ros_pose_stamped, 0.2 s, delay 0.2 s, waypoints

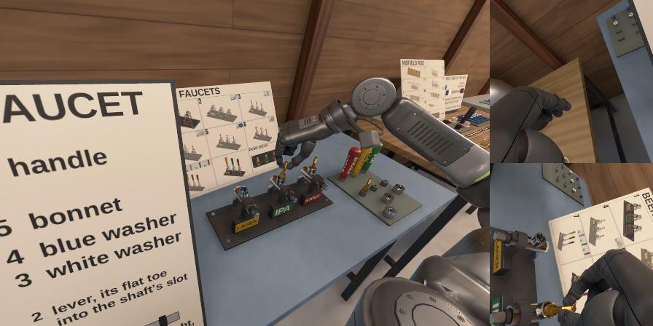R 339 -451 155, 17 -10 -98, 76 64 6, 0, tips 15 39 124, 16 56 125, 6 44 67, -10 40 59, -21 40 54. L 340 268 237, 0 0 -100, -100 0 0, 96, tips 15 12 123, 21 -106 124, 4 -106 125, -13 -107 122, -28 -104 102. Base. Head -45 29. Camera 128 -65 439, 55 -61 -57, -69 -71 10
right_pose: {position: {x: 0.3389, y: -0.4512, z: 0.1547}, orientation: {x: 0.422, y: 0.901, z: -0.011, w: 0.099}}
right_gripper: {position: 0.0000}
right_thumb: {thumb_x: 0.0149, thumb_y: 0.0385, thumb_z: 0.1239}
right_index: {index_x: 0.0161, index_y: 0.0565, index_z: 0.1248}
right_middle: {middle_x: 0.0064, middle_y: 0.0440, middle_z: 0.0672}
right_ring: {ring_x: -0.0095, ring_y: 0.0402, ring_z: 0.0594}
right_little: {little_x: -0.0213, little_y: 0.0399, little_z: 0.0538}
left_pose: {position: {x: 0.3397, y: 0.2683, z: 0.2371}, orientation: {x: -0.708, y: 0.706, z: -0.002, w: 0.000}}
left_gripper: {position: 0.0960}
left_thumb: {thumb_x: 0.0151, thumb_y: 0.0120, thumb_z: 0.1231}
left_index: {index_x: 0.0211, index_y: -0.1057, index_z: 0.1242}
left_middle: {middle_x: 0.0040, middle_y: -0.1062, middle_z: 0.1253}
left_ring: {ring_x: -0.0125, ring_y: -0.1069, ring_z: 0.1215}
left_little: {little_x: -0.0281, little_y: -0.1044, little_z: 0.1022}
base: {forward: 0.0000, left: 0.0000, turn_left: 0.000}
head: {pan: -0.778, tilt: 0.504}

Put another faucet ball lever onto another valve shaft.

right_pose: {position: {x: 0.3394, y: -0.4512, z: 0.1732}, orientation: {x: 0.419, y: 0.903, z: -0.012, w: 0.099}}
right_thumb: {thumb_x: 0.0158, thumb_y: 0.0426, thumb_z: 0.1229}
right_index: {index_x: 0.0171, index_y: 0.0524, index_z: 0.1238}
right_middle: {middle_x: 0.0064, middle_y: 0.0439, middle_z: 0.0655}
right_ring: {ring_x: -0.0096, ring_y: 0.0411, ring_z: 0.0585}
right_little: {little_x: -0.0211, little_y: 0.0407, little_z: 0.0529}
left_pose: {position: {x: 0.3396, y: 0.2684, z: 0.2371}, orientation: {x: -0.707, y: 0.707, z: 0.000, w: -0.001}}
base: {forward: 0.0004, left: -0.0006, turn_left: 0.001}
head: {pan: -0.776, tilt: 0.504}
